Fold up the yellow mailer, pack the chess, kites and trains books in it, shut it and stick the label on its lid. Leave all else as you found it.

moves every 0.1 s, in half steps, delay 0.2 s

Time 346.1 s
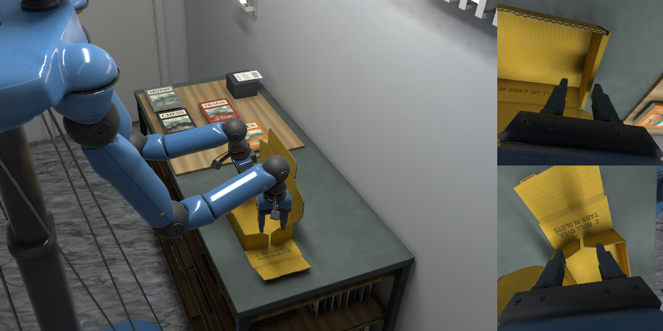C536 R516777546498600509401499490048e447730505 L496777602514599510465496594043e408732590

R526520429521576523500 L501524494
R525524433521574527500 L503522494
R525526435520574529500 L503518496
R525530435520572531500 L503516496
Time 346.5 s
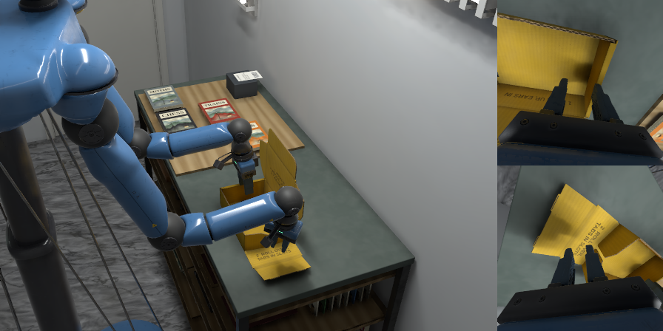C536 R522781528494595532417478551009e447732494 L496780599509599505465499594045e412730591

R529534435520570533500
R528538441518566531500
R517550466512542518500
R505556491503516506500
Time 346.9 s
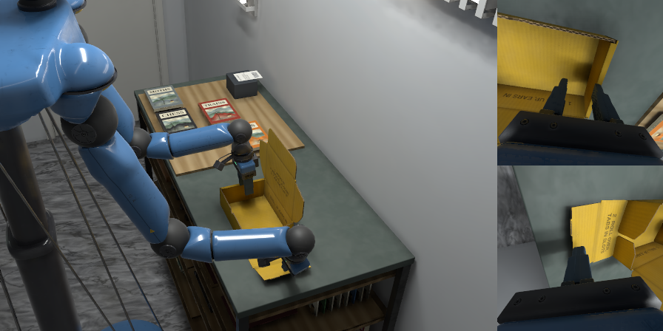C536 R526787516494588548456455577000e450731488 L496780599509599505465498594045e412730590

R502538502500504502500
hold
hold
hold
